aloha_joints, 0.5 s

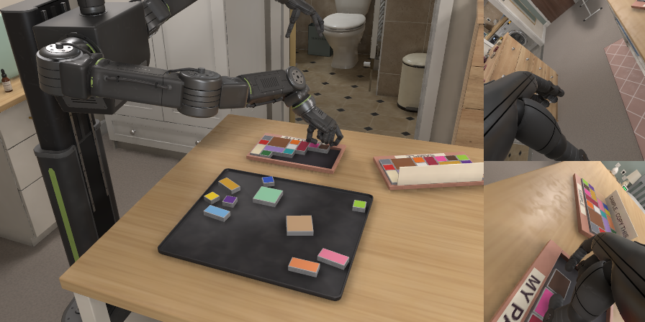R joints 81 -1 -98 60 -132 70 -98, 633 59 871, 1 -1 -100, 99 -17 1, 21, tips 14 15 91, 14 60 92, 5 38 53, -8 35 48, -18 35 43. L joints 125 69 -112 105 77 -72 49, 539 359 1091, 0 0 -100, -98 -20 0, 81, tips 13 10 103, 18 -89 104, 3 -90 105, -11 -90 102, -24 -88 86. Torso joints 701. Base. Camera 704 -1089 1496, -22 83 -50, 97 23 -5
[2.177, 1.208, -1.963, 1.837, 1.336, -1.249, 0.855, 1.00, 0.013, 0.010, 0.103, 0.018, -0.089, 0.104, 0.003, -0.090, 0.105, -0.011, -0.090, 0.102, -0.024, -0.088, 0.086, 1.412, -0.018, -1.717, 1.039, -2.300, 1.217, -1.706, 0.26, 0.014, 0.015, 0.091, 0.014, 0.060, 0.092, 0.005, 0.038, 0.053, -0.008, 0.035, 0.048, -0.018, 0.035, 0.043, 0.701, 0.000, 0.000, 0.000]

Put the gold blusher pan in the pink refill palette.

[2.177, 1.208, -1.963, 1.838, 1.335, -1.250, 0.855, 1.00, 0.013, 0.010, 0.103, 0.018, -0.089, 0.104, 0.003, -0.090, 0.105, -0.011, -0.090, 0.102, -0.024, -0.088, 0.086, 1.645, 0.217, -1.922, 1.563, -2.159, 1.345, -1.308, 0.49, 0.013, 0.004, 0.097, 0.013, 0.075, 0.098, 0.005, 0.037, 0.061, -0.008, 0.034, 0.053, -0.017, 0.032, 0.049, 0.701, 0.000, 0.000, 0.000]
